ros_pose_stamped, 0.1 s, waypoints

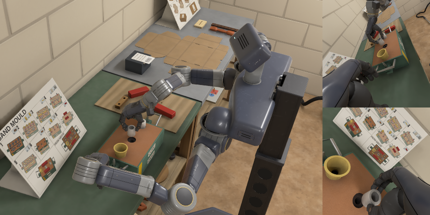R 456 145 1001, 0 -1 -100, 95 30 0, 28, tips 15 24 124, 24 67 126, 6 67 125, -10 43 56, -22 41 51. L 390 480 1062, 6 -17 -98, -35 92 -17, 62, tips 15 -8 125, 21 -85 126, 4 -85 126, -13 -86 122, -28 -87 109. Base. Camera -123 1276 2109, 29 -73 -61, -91 -42 7
right_pose: {position: {x: 0.4561, y: 0.1445, z: 1.0014}, orientation: {x: 0.591, y: 0.807, z: -0.001, w: 0.003}}
right_gripper: {position: 0.0280}
right_thumb: {thumb_x: 0.0150, thumb_y: 0.0237, thumb_z: 0.1242}
right_index: {index_x: 0.0235, index_y: 0.0665, index_z: 0.1256}
right_middle: {middle_x: 0.0055, middle_y: 0.0668, middle_z: 0.1248}
right_ring: {ring_x: -0.0101, ring_y: 0.0432, ring_z: 0.0559}
right_little: {little_x: -0.0218, little_y: 0.0414, little_z: 0.0511}
left_pose: {position: {x: 0.3904, y: 0.4795, z: 1.0621}, orientation: {x: -0.179, y: 0.980, z: -0.087, w: 0.012}}
left_gripper: {position: 0.0622}
left_thumb: {thumb_x: 0.0150, thumb_y: -0.0078, thumb_z: 0.1245}
left_index: {index_x: 0.0212, index_y: -0.0849, index_z: 0.1256}
left_middle: {middle_x: 0.0038, middle_y: -0.0851, middle_z: 0.1256}
left_ring: {ring_x: -0.0128, ring_y: -0.0858, ring_z: 0.1219}
left_little: {little_x: -0.0277, little_y: -0.0874, little_z: 0.1092}
base: {forward: 0.0000, left: 0.0000, turn_left: 0.000}

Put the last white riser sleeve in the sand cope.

right_pose: {position: {x: 0.4480, y: 0.1553, z: 0.9895}, orientation: {x: 0.586, y: 0.810, z: -0.002, w: -0.002}}
right_gripper: {position: 0.0130}
right_thumb: {thumb_x: 0.0170, thumb_y: 0.0406, thumb_z: 0.1202}
right_index: {index_x: 0.0229, index_y: 0.0568, index_z: 0.1236}
right_middle: {middle_x: 0.0054, middle_y: 0.0603, middle_z: 0.1227}
right_ring: {ring_x: -0.0102, ring_y: 0.0435, ring_z: 0.0556}
right_little: {little_x: -0.0213, little_y: 0.0411, little_z: 0.0516}
left_pose: {position: {x: 0.3906, y: 0.4788, z: 1.0625}, orientation: {x: -0.175, y: 0.981, z: -0.085, w: 0.011}}
left_thumb: {thumb_x: 0.0150, thumb_y: -0.0079, thumb_z: 0.1245}
left_index: {index_x: 0.0212, index_y: -0.0851, index_z: 0.1256}
left_middle: {middle_x: 0.0038, middle_y: -0.0847, middle_z: 0.1255}
left_ring: {ring_x: -0.0127, ring_y: -0.0853, ring_z: 0.1218}
left_little: {little_x: -0.0278, little_y: -0.0874, little_z: 0.1092}
base: {forward: -0.0001, left: 0.0002, turn_left: 0.000}
